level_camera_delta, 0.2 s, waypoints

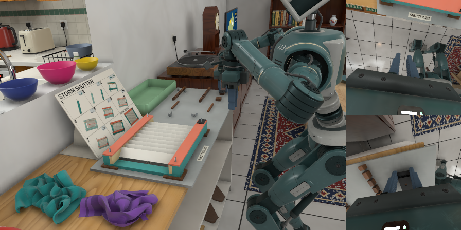R 276 587 1742, 0 100 0, 94 0 -34, 32. L 179 363 924, 0 100 0, 41 0 91, 18. Base. Camera 616, -2 39 92, 100 5 0

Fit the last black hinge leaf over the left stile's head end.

R500498500500500500468 B500500500
